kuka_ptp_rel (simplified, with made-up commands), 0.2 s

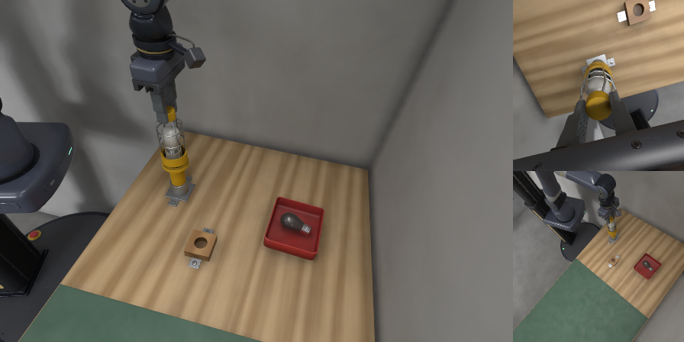R joints 8 23 77 0 80 -170, 498 -62 247, 0 0 -100, -31 -95 0, 30. Torso joints 459. Camera 614 -573 604, 10 69 -72, 99 -7 7

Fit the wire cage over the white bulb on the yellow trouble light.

PTP_REL {A1 0.04, A2 0.03, A3 -0.05, A4 0.06, A5 0.07, A6 6.96}
GRIP(0.0)
